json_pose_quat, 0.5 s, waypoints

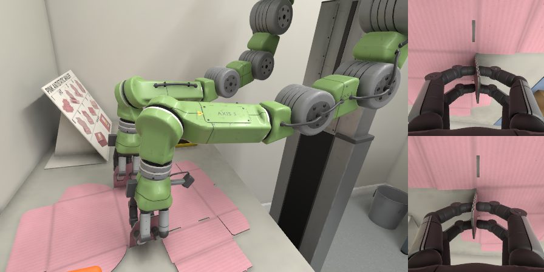R 632 -103 30, 17 1 -99, -3 100 1, 0, tips 18 -8 130, 18 7 130, -18 6 131, -18 -8 131. L 625 128 29, 17 -1 -99, -3 100 -1, 0, tips 18 7 130, 18 -7 131, -18 -7 131, -18 8 130. Base. Camera 692 487 410, -44 -81 -39, -89 45 7
{"right": {"position": [0.632, -0.103, 0.030], "rotation": [0.085, -0.013, 0.996, 0.006], "gripper": 0.000, "thumb": [0.018, -0.008, 0.130], "index": [0.018, 0.007, 0.130], "middle": [-0.018, 0.006, 0.131], "ring": [-0.018, -0.008, 0.131]}, "left": {"position": [0.625, 0.128, 0.029], "rotation": [0.083, -0.015, 0.996, -0.005], "gripper": 0.000, "thumb": [0.018, 0.007, 0.130], "index": [0.018, -0.007, 0.131], "middle": [-0.018, -0.007, 0.131], "ring": [-0.018, 0.008, 0.130]}, "base": [0.000, 0.000, 0.000]}

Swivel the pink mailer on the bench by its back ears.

{"right": {"position": [0.634, -0.105, 0.030], "rotation": [0.088, -0.001, 0.996, -0.001], "thumb": [0.018, -0.002, 0.125], "index": [0.018, -0.005, 0.123], "middle": [-0.018, -0.007, 0.123], "ring": [-0.018, 0.004, 0.123]}, "left": {"position": [0.634, 0.129, 0.030], "rotation": [0.084, -0.002, 0.996, -0.001], "thumb": [0.018, 0.001, 0.125], "index": [0.018, 0.005, 0.122], "middle": [-0.018, 0.006, 0.123], "ring": [-0.018, -0.004, 0.123]}}
